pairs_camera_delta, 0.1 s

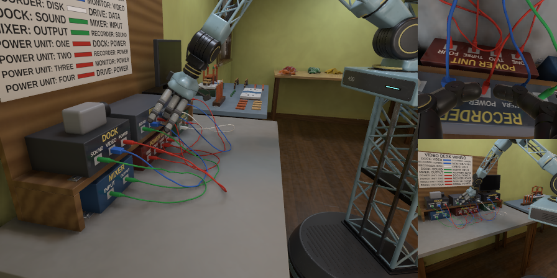R -152 -81 943, -50 79 34, -9 35 -93, 16, tips 0 -21 158, 30 123 158, 0 18 160, -30 125 157. Camera 421, 2 -93 -35

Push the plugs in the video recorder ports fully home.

position x=+0 y=+11 z=+4 grip=-1 thumb thumb_x=+0 thumb_y=+0 thumb_z=+0 index index_x=+0 index_y=+3 index_z=-3 middle middle_x=+0 middle_y=+1 middle_z=+1 ring ring_x=+0 ring_y=+1 ring_z=+0
